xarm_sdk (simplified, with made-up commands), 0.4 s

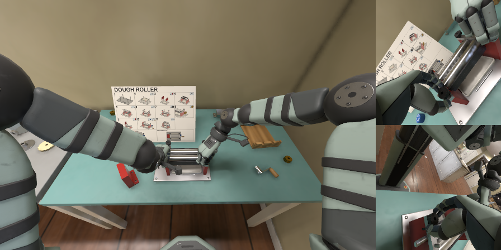R 424 -84 977, 2 0 -100, -57 82 -1, 27, tips 12 20 104, 20 59 105, 6 59 105, -8 34 55. L 423 83 978, 0 1 -100, -100 10 0, 27, tips 13 -19 104, 20 -59 106, 5 -59 105, -8 -34 55. Base. Camera 136 -1 1481, 70 -1 -72, -2 -100 0
right.set_servo_cartesian([424.2, -84.2, 977.4, -179.5, 0.9, -145.2])
right.set_gripper_position(283)
right.move_thumb(12.3, 19.6, 104.4)
right.move_index(19.5, 59.1, 105.4)
right.move_middle(5.7, 59.0, 104.9)
right.move_ring(-8.1, 33.7, 55.4)
left.set_servo_cartesian([423.3, 83.4, 977.6, 179.8, 0.4, -95.7])
left.set_gripper_position(289)
left.move_thumb(12.6, -19.2, 104.3)
left.move_index(20.1, -59.5, 105.8)
left.move_middle(4.8, -59.0, 105.0)
left.move_ring(-8.3, -34.0, 55.4)
base.move(0.0, 0.0, 0.0)

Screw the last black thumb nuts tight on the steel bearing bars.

right.set_servo_cartesian([424.4, -85.1, 977.6, -179.7, 0.4, -99.6])
right.set_gripper_position(282)
right.move_thumb(12.3, 19.3, 104.4)
right.move_index(19.5, 59.0, 105.4)
right.move_middle(5.7, 59.0, 105.0)
right.move_ring(-8.2, 33.6, 55.3)
left.set_servo_cartesian([424.2, 81.0, 977.3, 180.1, 0.3, -49.8])
left.set_gripper_position(294)
left.move_thumb(13.2, -19.5, 104.0)
left.move_index(20.2, -59.4, 105.8)
left.move_middle(4.8, -59.3, 105.3)
left.move_ring(-8.3, -34.0, 55.5)
base.move(0.2, -0.2, 0.0)
